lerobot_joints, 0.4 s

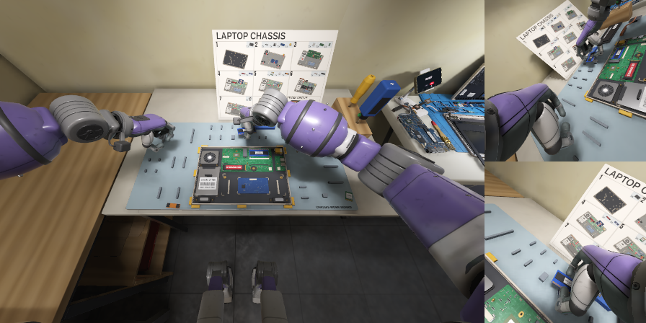R joints 77 25 -66 92 31 -65 52, 563 -9 38, -5 12 -99, 98 22 -2, 14, tips 17 27 106, 17 68 108, 6 44 64, -10 43 57. L joints 92 74 -86 116 61 -39 21, 474 250 84, 0 0 -100, -87 50 0, 5, tips 18 -32 106, 18 -62 108, 7 -43 74, -10 -40 66. Torso joints 408. Base. Head 0 60. Camera 161 0 512, 50 0 -87, 0 -100 0
{"right_j1.pos": 76.9, "right_j2.pos": 25.0, "right_j3.pos": -65.9, "right_j4.pos": 92.2, "right_j5.pos": 31.1, "right_j6.pos": -65.3, "right_j7.pos": 51.7, "right_grip.pos": 15, "right_thumb_x.pos": 17.1, "right_thumb_y.pos": 26.8, "right_thumb_z.pos": 106.4, "right_index_x.pos": 17.2, "right_index_y.pos": 67.5, "right_index_z.pos": 107.6, "right_middle_x.pos": 6.1, "right_middle_y.pos": 44.2, "right_middle_z.pos": 64.5, "right_ring_x.pos": -10.0, "right_ring_y.pos": 42.9, "right_ring_z.pos": 57.3, "left_j1.pos": 92.1, "left_j2.pos": 74.4, "left_j3.pos": -86.0, "left_j4.pos": 116.2, "left_j5.pos": 60.8, "left_j6.pos": -38.9, "left_j7.pos": 21.5, "left_grip.pos": 5, "left_thumb_x.pos": 17.7, "left_thumb_y.pos": -32.3, "left_thumb_z.pos": 106.2, "left_index_x.pos": 18.3, "left_index_y.pos": -61.8, "left_index_z.pos": 107.7, "left_middle_x.pos": 6.6, "left_middle_y.pos": -43.2, "left_middle_z.pos": 74.1, "left_ring_x.pos": -9.7, "left_ring_y.pos": -40.1, "left_ring_z.pos": 65.8, "t1.pos": 408.4, "forward.pos": 0.0, "left.pos": 0.0, "turn_left.pos": 0.0, "pan.pos": 0.0, "tilt.pos": 60.0}

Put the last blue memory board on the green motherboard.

{"right_j1.pos": 82.1, "right_j2.pos": 31.5, "right_j3.pos": -69.5, "right_j4.pos": 88.1, "right_j5.pos": 65.7, "right_j6.pos": -53.3, "right_j7.pos": 2.3, "right_grip.pos": 0, "right_thumb_x.pos": 17.1, "right_thumb_y.pos": 33.3, "right_thumb_z.pos": 103.9, "right_index_x.pos": 18.3, "right_index_y.pos": 61.0, "right_index_z.pos": 105.1, "right_middle_x.pos": 6.1, "right_middle_y.pos": 45.2, "right_middle_z.pos": 63.5, "right_ring_x.pos": -10.0, "right_ring_y.pos": 42.9, "right_ring_z.pos": 56.3, "left_j1.pos": 92.1, "left_j2.pos": 74.3, "left_j3.pos": -86.0, "left_j4.pos": 116.2, "left_j5.pos": 60.8, "left_j6.pos": -38.9, "left_j7.pos": 21.5, "left_grip.pos": 5, "left_thumb_x.pos": 17.7, "left_thumb_y.pos": -32.1, "left_thumb_z.pos": 106.3, "left_index_x.pos": 18.3, "left_index_y.pos": -61.7, "left_index_z.pos": 107.7, "left_middle_x.pos": 6.6, "left_middle_y.pos": -43.3, "left_middle_z.pos": 74.3, "left_ring_x.pos": -9.7, "left_ring_y.pos": -39.4, "left_ring_z.pos": 65.2, "t1.pos": 408.5, "forward.pos": -0.1, "left.pos": 0.0, "turn_left.pos": 0.0, "pan.pos": -0.1, "tilt.pos": 60.0}
